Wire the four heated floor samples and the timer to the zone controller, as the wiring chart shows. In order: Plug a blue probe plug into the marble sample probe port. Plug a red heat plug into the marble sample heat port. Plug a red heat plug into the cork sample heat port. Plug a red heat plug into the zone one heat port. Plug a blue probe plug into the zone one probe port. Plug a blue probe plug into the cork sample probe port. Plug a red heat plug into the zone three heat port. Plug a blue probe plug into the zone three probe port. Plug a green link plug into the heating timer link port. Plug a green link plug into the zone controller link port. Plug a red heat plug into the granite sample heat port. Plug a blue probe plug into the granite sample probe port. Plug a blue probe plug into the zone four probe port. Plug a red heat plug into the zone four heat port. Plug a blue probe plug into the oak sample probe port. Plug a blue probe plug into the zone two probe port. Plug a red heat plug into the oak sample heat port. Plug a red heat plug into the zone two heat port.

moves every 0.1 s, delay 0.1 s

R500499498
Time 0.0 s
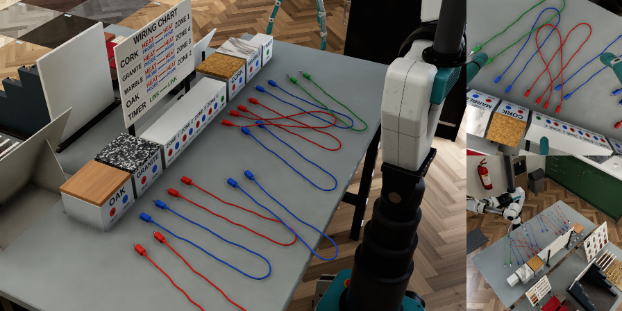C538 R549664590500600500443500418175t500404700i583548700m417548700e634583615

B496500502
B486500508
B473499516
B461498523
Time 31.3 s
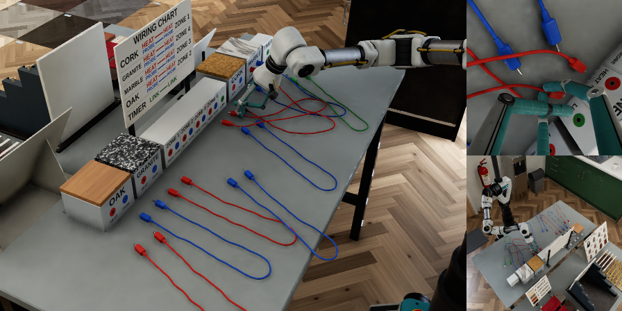C538 R507732590457589516416455531022t500537673i506503699m492503699e626683598

R501498500
R501491499
R502481500
R505470504500501500500
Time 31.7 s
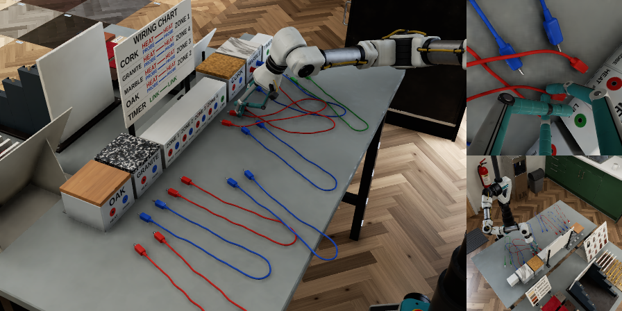C538 R507731590458589516416455531025t500537673i505507699m492507700e626682598

R510465511500503500500
R516472526500505500500
R520484538500508500500
R521498543500508500500e523493513
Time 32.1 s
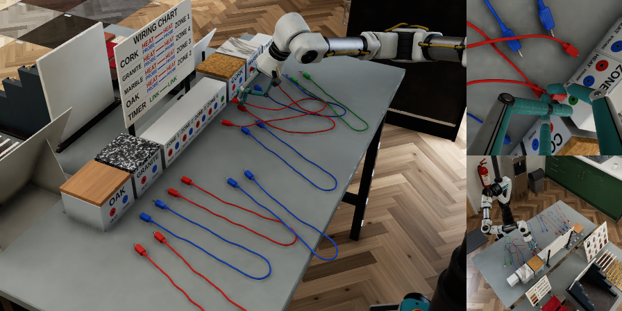C538 R511722596458589517418455534025t500537673i505507699m492507700e630678602

R516504539500507500500
R506507528500505500500
R497506517
R494503507
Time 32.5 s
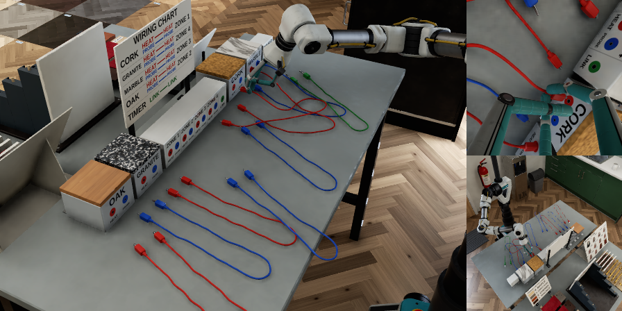C538 R515723610460589520421455541025t500537673i505507699m492507700e633677604

hold
hold
hold
R500499499
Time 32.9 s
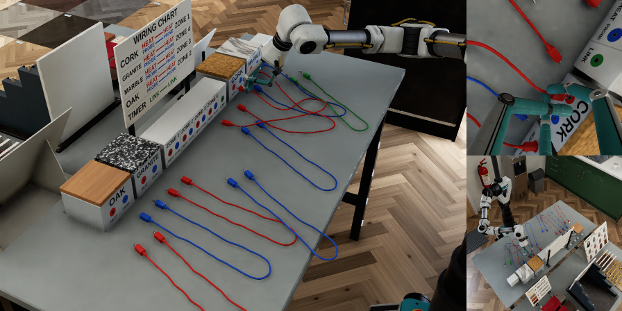C538 R514724611460589520421455541025t500537673i505507699m492507700e633677604

hold
R498500500501500502500
R495500501502500503500
R492500503
R489498505
R488496506
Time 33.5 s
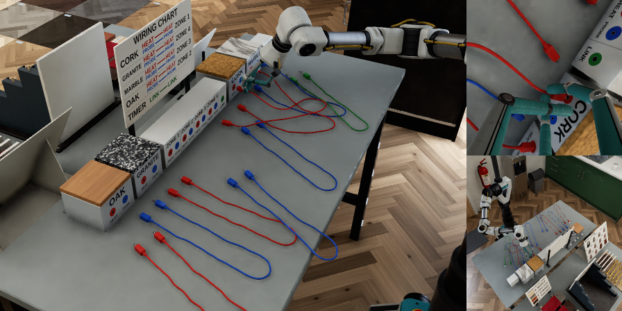C538 R512725612458588522422453540025t500537673i505507699m492507700e632678603

R487494506
R486494506
R486495507i500502502m504502501
R488496505i500508503m506507501
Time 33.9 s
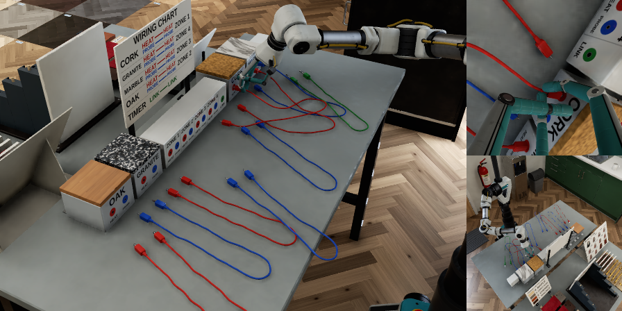C538 R508724614458588522421453541022t500537673i506498697m492498698e628677601

Ri499514504m508513502
Ri499517505m505514503
Ri500518504m503516503
Ri501519504m501517503
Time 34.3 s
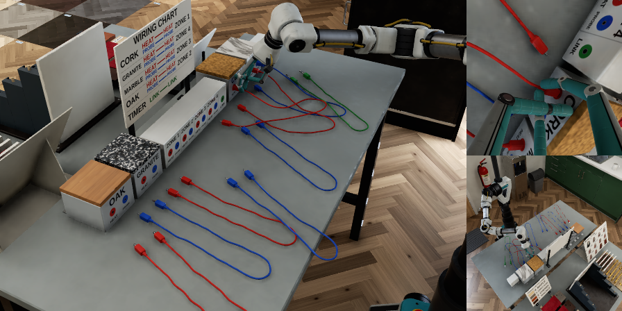C538 R507723615458588522421453540024t500537673i508495700m493495700e627677601

hold
R498500500
R502500498
R505501497
R505501496
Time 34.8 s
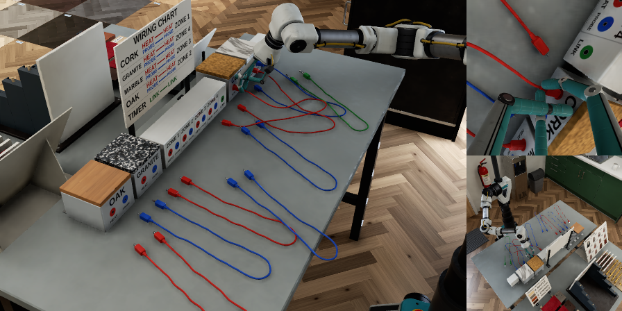C538 R508724614458588522421453540022t500537673i508500701m493500701e629677602

R503500497
Ri496499497m502499497
Ri495497496m502497496
Ri495496496m502496496
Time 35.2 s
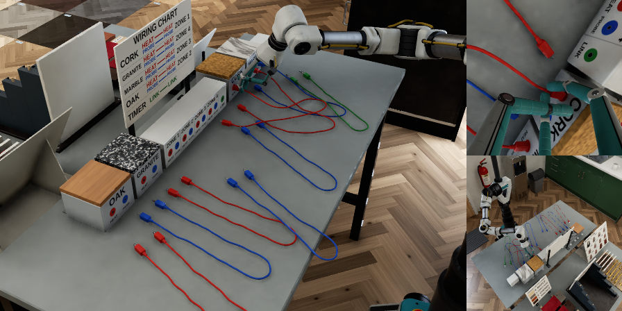C538 R509724613458588522422452540025t500537673i508505701m492505701e630678602

Ri492496495m505495496
Ri491496496m508496497
Ri489497496m511496498
Ri507505498m492505498
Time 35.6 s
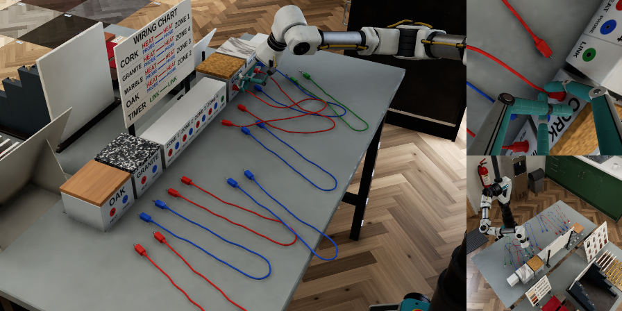C538 R509724614457588522422452540022t500537673i507503699m492502699e630678602

R502498498m493505498
Ri507505498m493505498
Ri509506501m491506501
Ri505503503m496503502
